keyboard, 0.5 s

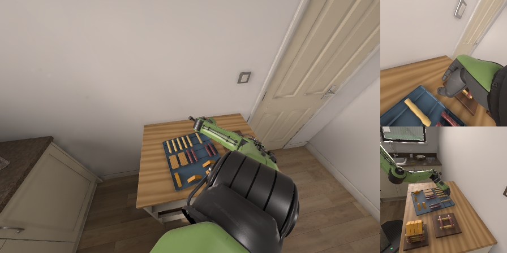R 124 657 623, 0 95 31, 76 -20 62, 12, tips 15 28 125, 15 66 125, 6 43 74, -10 40 66. Base. Head -52 46. Camera 799, 0 72 69, 100 0 0

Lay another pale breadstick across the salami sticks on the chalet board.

> a44 r14 s3 i2 e15 j10 x1
